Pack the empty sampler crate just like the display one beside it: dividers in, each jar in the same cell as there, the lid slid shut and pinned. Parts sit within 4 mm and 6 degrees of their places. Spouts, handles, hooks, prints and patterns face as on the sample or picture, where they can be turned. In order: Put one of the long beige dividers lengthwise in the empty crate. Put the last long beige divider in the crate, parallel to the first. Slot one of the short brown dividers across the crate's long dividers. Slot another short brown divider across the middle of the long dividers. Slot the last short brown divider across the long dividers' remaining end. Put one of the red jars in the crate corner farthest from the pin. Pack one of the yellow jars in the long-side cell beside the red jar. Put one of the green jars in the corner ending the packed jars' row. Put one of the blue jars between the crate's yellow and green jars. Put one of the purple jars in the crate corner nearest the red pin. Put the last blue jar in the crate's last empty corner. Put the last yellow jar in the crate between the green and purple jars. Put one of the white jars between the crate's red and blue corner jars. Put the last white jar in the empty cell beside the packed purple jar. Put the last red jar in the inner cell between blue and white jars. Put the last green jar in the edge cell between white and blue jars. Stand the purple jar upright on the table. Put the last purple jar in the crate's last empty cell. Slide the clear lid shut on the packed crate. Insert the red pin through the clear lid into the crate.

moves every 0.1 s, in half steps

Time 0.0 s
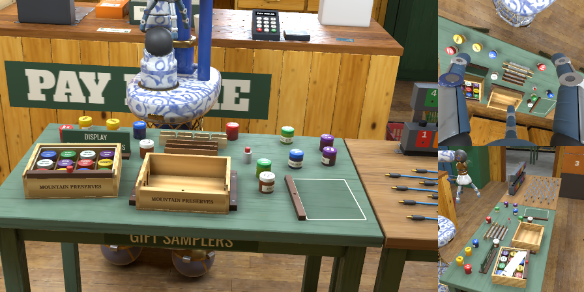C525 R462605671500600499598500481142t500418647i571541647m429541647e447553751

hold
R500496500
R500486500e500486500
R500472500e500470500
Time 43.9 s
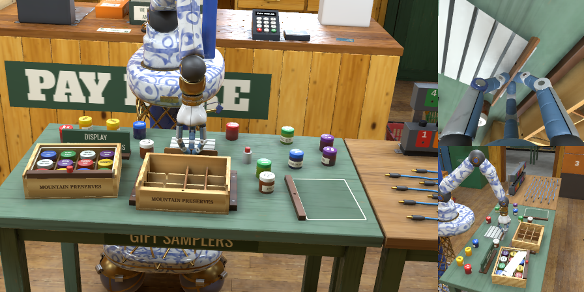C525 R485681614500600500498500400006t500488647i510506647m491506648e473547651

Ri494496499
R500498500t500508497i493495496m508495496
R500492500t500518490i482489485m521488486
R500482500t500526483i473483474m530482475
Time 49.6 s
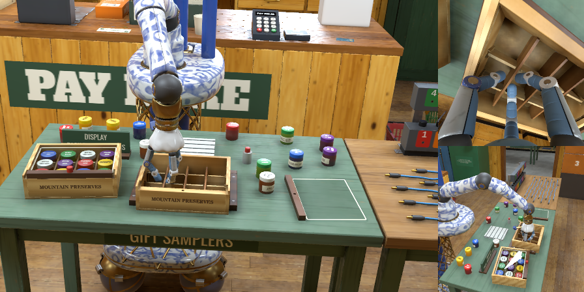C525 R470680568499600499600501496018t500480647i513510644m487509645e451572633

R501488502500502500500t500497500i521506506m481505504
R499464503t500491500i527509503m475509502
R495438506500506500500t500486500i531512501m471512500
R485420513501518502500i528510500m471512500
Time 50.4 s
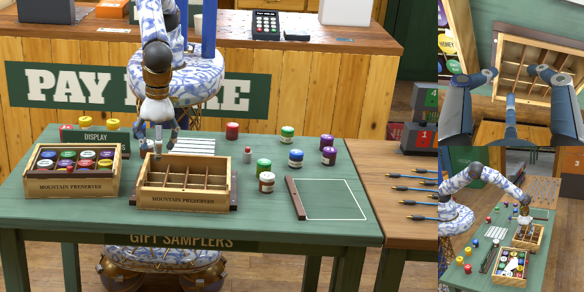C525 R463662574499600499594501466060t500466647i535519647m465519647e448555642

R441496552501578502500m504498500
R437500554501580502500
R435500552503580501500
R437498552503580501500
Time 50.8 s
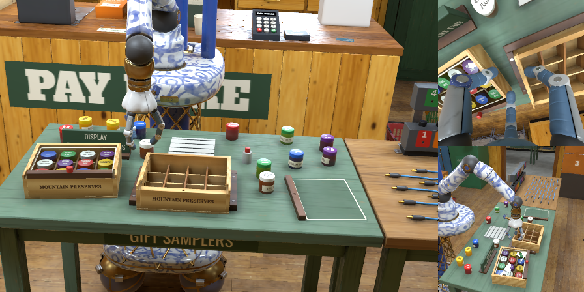C525 R448661586498600500554501416053t500466647i530517647m470517647e446547649

R439500551501580502500
R439500553500580500500
R439500553500580500500
R437498552501580502500
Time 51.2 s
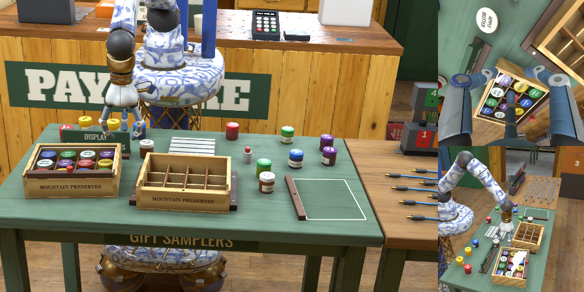C525 R437661596499600501505501400053t500466647i530517647m470517647e444542655

R437498552501580502500
R437500552503580501500
R437500552500580500500
R439500551500580500500
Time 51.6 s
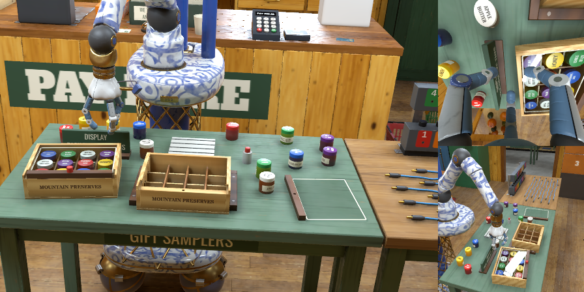C525 R422661608499600501442501418053t500466647i530517647m470517647e443539659

R439500553501580502500
R437500552501580502500
R437500554501580502500
R437500554500580500500
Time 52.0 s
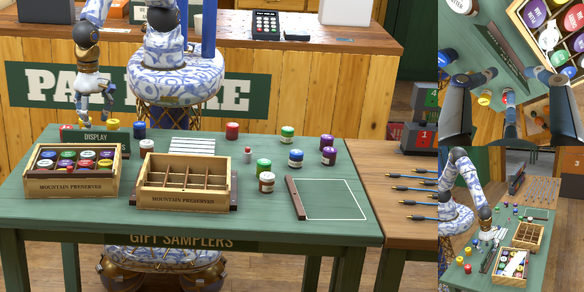C525 R409661619500600501406500465053t500466647i530517647m470517647e440537662

R439500551500580500500
R439500551501580502500
R439504551501580502500
R440514550501578502500
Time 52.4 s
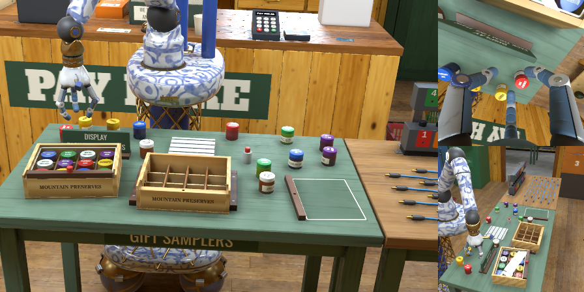C525 R396661630501600501403500523053t500466647i530517647m470517647e437537663

R444524547501572502500
R453528538501558502500
R465528530500544500500
R480520517498526501500
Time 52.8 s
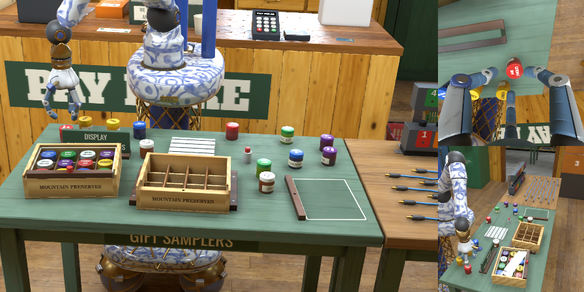C525 R386667639501600500422500563053t500466647i530517647m470517647e431540660

R492512507499512503500
R499504503
hold
hold
hold
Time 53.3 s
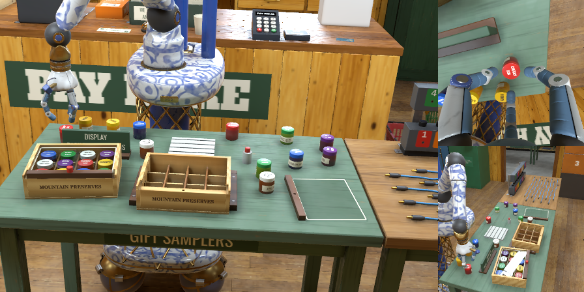C525 R384668640500600500426500567053t500466647i530517647m470517647e430541660

hold
R498500501
R498502501
R500510500502498499500
R501518502
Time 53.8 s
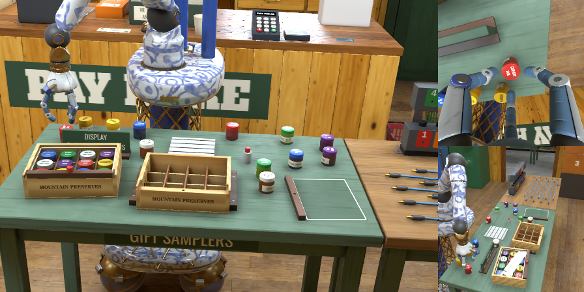C525 R384670640500600500425500566053t500466647i530517647m470517647e430542659

R501526502
R500530500
R500530500
R500528500t500503500i497499500m503498500
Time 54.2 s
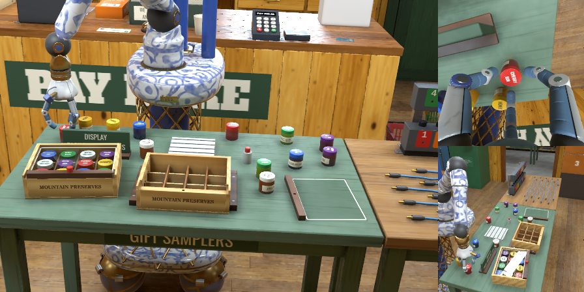C525 R384676640500600501425500566052t500466647i530517647m470517647e427545657

R500518500t500506500i495498500m505497500
R500508500i495498500m505497500
R500502500t500505500i495497500m504498500
Rt500503499i496498499m504498499
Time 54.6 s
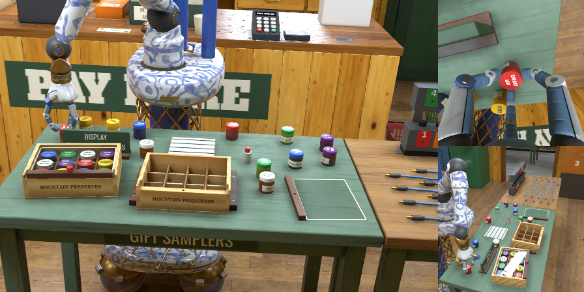C525 R384678640500600501425500566040t500472647i524514647m475514647e425547656

Rt500508497i491495496m510494496
R500500500t500510496i489493495m513492494
Rt500508497i491494496m510493495
R500492500i492495497m510494496
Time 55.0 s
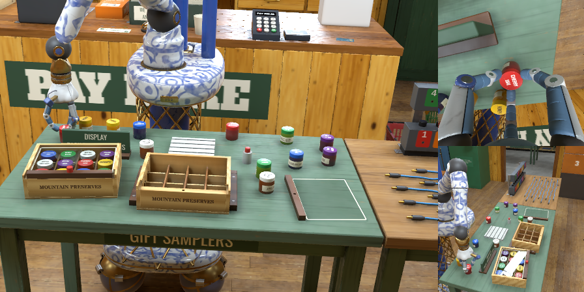C525 R384678640500600501425500566037t500473646i523513646m477514646e425547656

R502482499t500508497i490494496m511493496
R505458494500492500500t500509497
R509436489500482500500
R519416479498468501500
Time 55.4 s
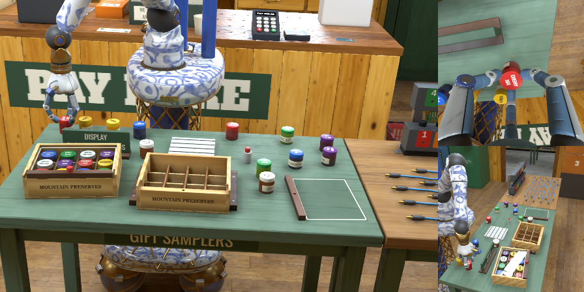C525 R386668638500600500419500559037t500473646i523513646m477514646e430542659

R528410470498452501500
R538424461500436500500
R544446453500426500500
R547472449500422500500t500508498i491495497m510493496
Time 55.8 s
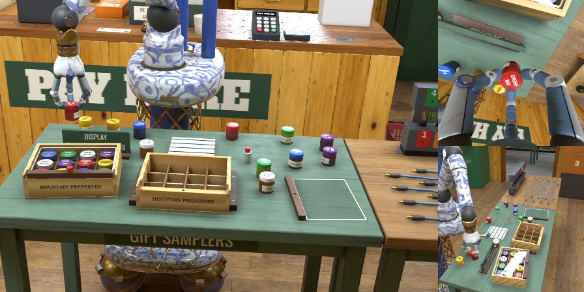C525 R394653630499600499401499515037t500473646i523513646m477514646e438534667

R547488449501420502500
R547498449501418502500
R548500447500418500500t500507497i492496497m508493496
R547500449498420501500m507494497
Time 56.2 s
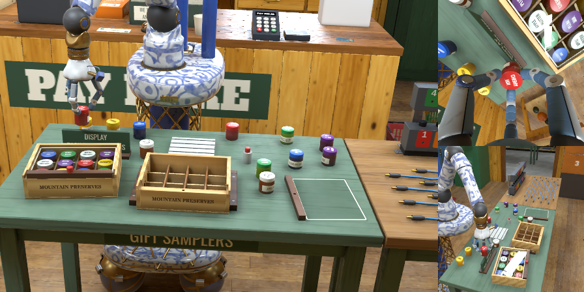C525 R403653620498600499407498463038t500473647i523514646m477513646e440534666

R547500449499422503500t500506498i494497498m506495497
R549498449501420502500t500506498m507495497
R549500449501420502500t500507497i493496497m509494496
R547500449501420502500i492495497
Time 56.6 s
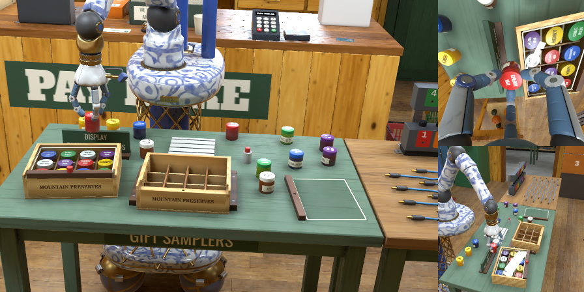C525 R414653608497600498449497414038t500473646i523514646m476513646e441535664

R547498451501420502500t500508497
R547498451501420502500t500509497i491494496m511493495
R547500449501420502500t500510497i489494496m512492495
R547500449501420502500
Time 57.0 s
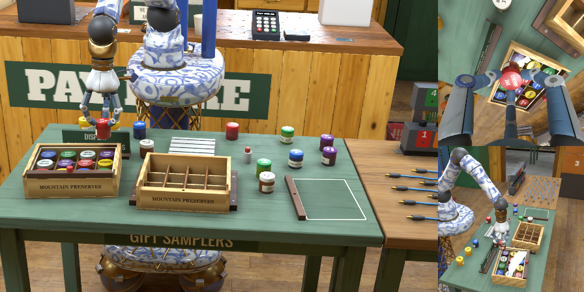C525 R424653597496600498506498400037t500473646i523514646m477513646e442538660

R549500449501420502500
R549498449501420504500i490494496
R547498449501420504500t500509497m511493496
R547500449501420504500t500508497i491494497m510493496
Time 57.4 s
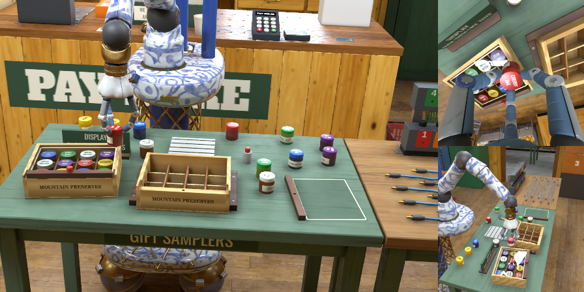C525 R434653586495600497561500421037t500473646i523514646m477513646e442542655

R547500449501420504500
R547498451503420503500i492495497
R547498451503420503500m509494496
R549500449503420503500t500507498
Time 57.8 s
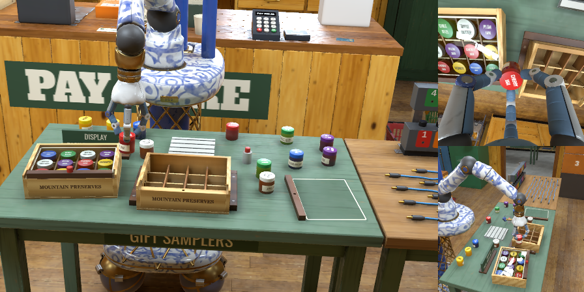C525 R444653575494600496595505468038t500473646i523514646m477513646e442548649

R549500449501420504500i493495497m509494497
R547500449502420506500
R547500449504420505500m508494497
R547504449504422505500i493496497
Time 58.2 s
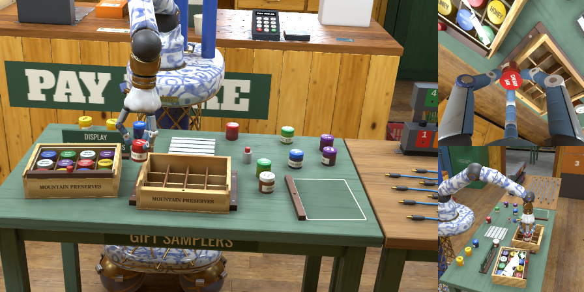C525 R454653564493600496596508526038t500473647i523513646m477513646e444557641

R546510452503424503500t500506497i494496497m507495497
R538516461501436504500t500506498i495497498
R530520469501448504500
R521518479501466502500t500508497i492495497m509494496
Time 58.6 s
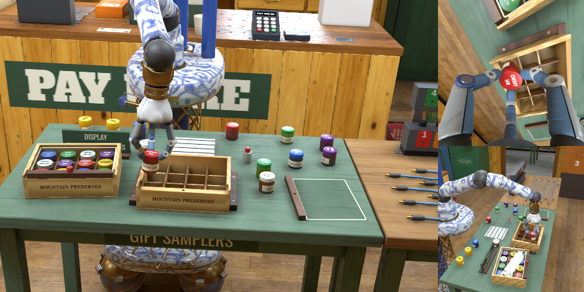C525 R462657557492600495576510565038t500473646i523513646m477513646e448567635

R511512488500482500500t500509497i491495497
R505504494498492501500
Rm510493496
hold
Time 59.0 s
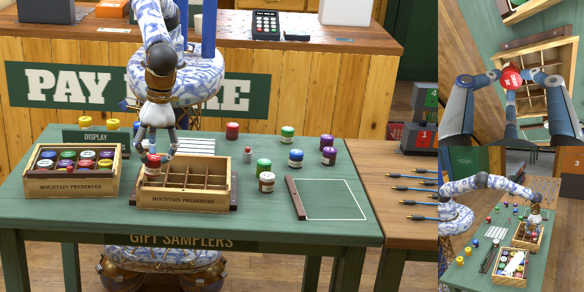C525 R463658555492599494572510569038t500473646i523514646m477513646e449570634

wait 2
R501500502t500508497i492495497m509494496
R503502501
R503510501500498500500
R503522501
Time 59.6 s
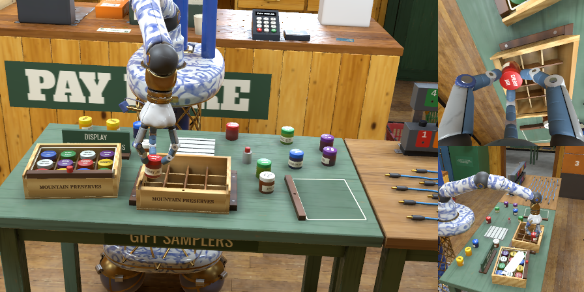C525 R463659555492599494572510569038t500473646i523514646m477513646e449570634

R503538501498498501500
R503550501
R501554502
R498552501
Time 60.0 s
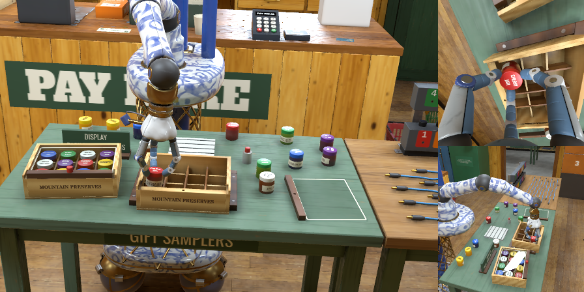C525 R464667556492599493571511570038t500473646i523514646m477513646e449574632

R498538501
R500526500
R501514502
R500510500t500506498i494496498m507495498
